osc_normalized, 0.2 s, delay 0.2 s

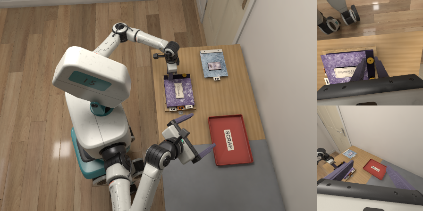R 385 -267 1273, 77 25 -58, 21 -97 -13, 128. L 488 224 867, 0 0 -100, 24 97 0, 35. Base. Camera 108 -504 2193, 17 39 -91, 93 -37 1

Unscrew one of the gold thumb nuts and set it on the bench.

[0.000, 0.000, 0.000, 0.000, 0.000, 0.000, -1.00, 0.000, 0.000, 0.000, 0.005, 0.004, -0.035, 0.46, 0.000, 0.000, 0.000]
